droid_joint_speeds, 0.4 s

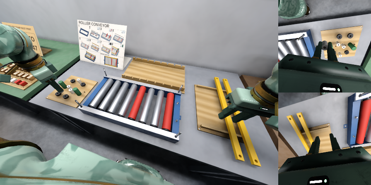R joints 140 56 -126 129 131 -90 92, 401 -244 155, 0 0 -100, 0 100 0, 33. L joints 95 102 -77 125 133 -116 42, 334 464 146, 0 0 -100, 35 94 1, 18. Torso joints 250. Base. Head 17 52. Camera 176 23 469, 59 18 -78, 30 -95 0

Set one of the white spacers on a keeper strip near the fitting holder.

[0.00, 0.00, 0.00, 0.00, 0.00, 0.00, 0.00, 0.70, -0.02, -0.21, 0.25, 0.57, 0.27, -0.15, 0.86, 1.00, 0.000, 0.000, 0.000, 0.000, 0.00, 0.00]
